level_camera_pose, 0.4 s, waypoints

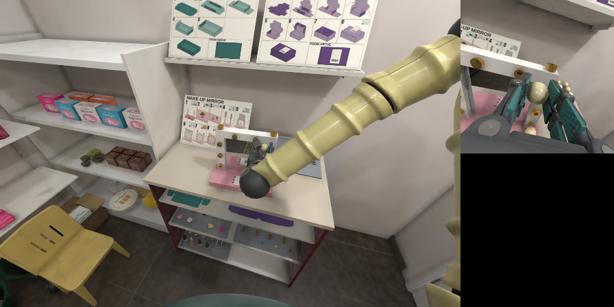R 131 422 550, 27 21 94, 96 2 -28, 32. Base. Camera 677, 0 63 78, 100 0 0
R533606388527521594596502472032 B500500500

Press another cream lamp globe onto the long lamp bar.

R524607394524509597597500476000
